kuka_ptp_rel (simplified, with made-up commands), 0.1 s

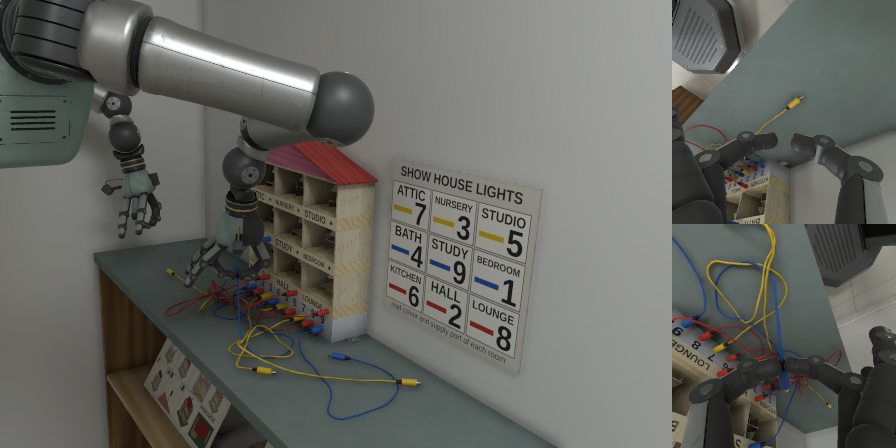R joints 75 37 -98 119 -67 -20 16, 405 -74 135, 6 21 -97, -88 48 5, 2, tips 0 -12 129, 23 90 138, 0 8 130, -23 91 138. L joints 94 81 -122 113 -49 -5 -21, 427 387 130, 16 -20 -96, 75 66 -1, 12, tips 0 16 129, 23 -102 129, 0 -14 131, -23 -103 129. Torso joints 874. Base. Camera -169 -1054 542, 62 74 -25, 77 -63 4

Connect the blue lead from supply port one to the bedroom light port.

R: PTP_REL {A1 0.20, A2 1.35, A3 0.43, A4 -0.73, A5 -0.21, A6 0.15, A7 6.19}
R: GRIP(0.0)
L: PTP_REL {A1 0.05, A2 0.03, A3 0.03, A4 0.06, A5 -0.07, A6 -0.01, A7 0.04}
L: GRIP(12.0)
